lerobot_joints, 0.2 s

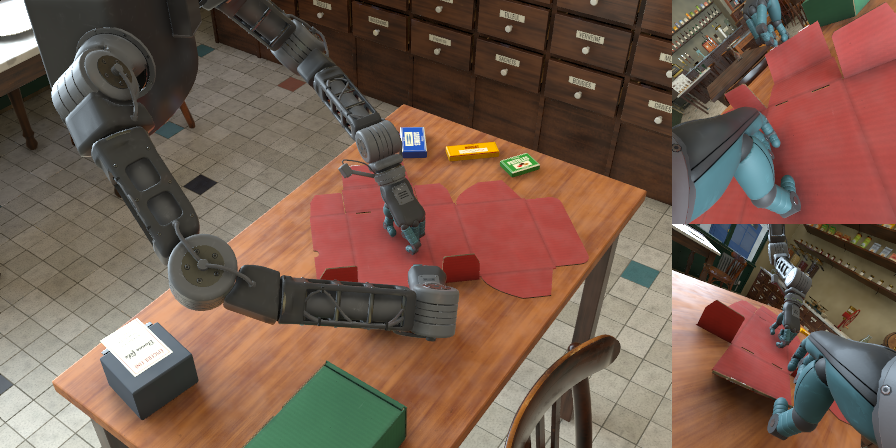R joints 42 39 -50 61 112 -77 -96, 541 -230 866, -3 29 -96, -11 95 29, 27, tips 16 19 106, 16 77 107, 6 44 74, -10 40 66. L joints 32 27 -65 92 36 -47 7, 487 8 799, 1 0 -100, -64 77 0, 28, tips 16 -17 107, 16 -77 107, 6 -44 74, -10 -40 66. Torso joints 425. Base. Camera 598 -1230 1914, -15 75 -65, 99 16 -5
{"right_j1.pos": 42.1, "right_j2.pos": 39.0, "right_j3.pos": -50.2, "right_j4.pos": 61.3, "right_j5.pos": 111.8, "right_j6.pos": -77.2, "right_j7.pos": -96.3, "right_grip.pos": 28, "right_thumb_x.pos": 16.0, "right_thumb_y.pos": 18.6, "right_thumb_z.pos": 105.8, "right_index_x.pos": 16.1, "right_index_y.pos": 76.8, "right_index_z.pos": 107.0, "right_middle_x.pos": 6.0, "right_middle_y.pos": 43.5, "right_middle_z.pos": 74.4, "right_ring_x.pos": -9.8, "right_ring_y.pos": 40.4, "right_ring_z.pos": 66.1, "left_j1.pos": 32.4, "left_j2.pos": 27.3, "left_j3.pos": -64.8, "left_j4.pos": 91.7, "left_j5.pos": 36.0, "left_j6.pos": -47.4, "left_j7.pos": 6.8, "left_grip.pos": 29, "left_thumb_x.pos": 16.0, "left_thumb_y.pos": -17.1, "left_thumb_z.pos": 106.5, "left_index_x.pos": 16.1, "left_index_y.pos": -76.9, "left_index_z.pos": 107.1, "left_middle_x.pos": 6.0, "left_middle_y.pos": -43.7, "left_middle_z.pos": 74.4, "left_ring_x.pos": -9.8, "left_ring_y.pos": -39.9, "left_ring_z.pos": 65.8, "t1.pos": 425.0, "forward.pos": 0.0, "left.pos": 0.0, "turn_left.pos": 0.0}

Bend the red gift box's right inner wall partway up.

{"right_j1.pos": 40.7, "right_j2.pos": 39.9, "right_j3.pos": -51.7, "right_j4.pos": 70.6, "right_j5.pos": 108.3, "right_j6.pos": -72.4, "right_j7.pos": -88.6, "right_grip.pos": 25, "right_thumb_x.pos": 17.0, "right_thumb_y.pos": 20.4, "right_thumb_z.pos": 105.0, "right_index_x.pos": 16.0, "right_index_y.pos": 76.8, "right_index_z.pos": 107.0, "right_middle_x.pos": 6.0, "right_middle_y.pos": 43.5, "right_middle_z.pos": 74.3, "right_ring_x.pos": -9.7, "right_ring_y.pos": 40.7, "right_ring_z.pos": 66.3, "left_j1.pos": 31.3, "left_j2.pos": 27.4, "left_j3.pos": -65.3, "left_j4.pos": 90.8, "left_j5.pos": 35.6, "left_j6.pos": -45.8, "left_j7.pos": 6.5, "left_grip.pos": 30, "left_thumb_x.pos": 17.1, "left_thumb_y.pos": -17.1, "left_thumb_z.pos": 106.7, "left_index_x.pos": 15.2, "left_index_y.pos": -79.2, "left_index_z.pos": 108.7, "left_middle_x.pos": 6.0, "left_middle_y.pos": -43.7, "left_middle_z.pos": 74.3, "left_ring_x.pos": -9.8, "left_ring_y.pos": -39.9, "left_ring_z.pos": 65.7, "t1.pos": 423.6, "forward.pos": -0.1, "left.pos": 0.1, "turn_left.pos": 0.0}
